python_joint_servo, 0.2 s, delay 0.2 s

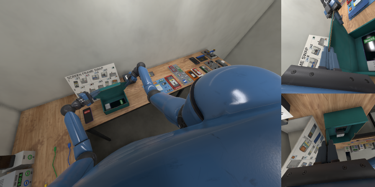R joints 14 36 58 45 -99 -94, 641 -193 144, 6 70 -71, -100 8 0, 7. L joints 3 14 91 68 -71 45, 618 47 233, 45 -86 -26, -45 3 -89, 3. Torso joints 725. Base. Camera 91 -35 835, 48 -28 -83, -50 -87 0
right.servo_j([0.240, 0.636, 1.008, 0.783, -1.735, -1.636])
right.gripper.move(0.007)
left.servo_j([0.050, 0.242, 1.596, 1.188, -1.246, 0.783])
left.gripper.move(0.003)
torso.move(0.725)
base.move(0.000, 0.000, 0.000)

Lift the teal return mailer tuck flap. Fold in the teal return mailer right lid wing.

right.servo_j([0.240, 0.640, 1.002, 0.782, -1.737, -1.636])
right.gripper.move(0.005)
left.servo_j([0.054, 0.187, 1.518, 1.390, -1.123, 0.344])
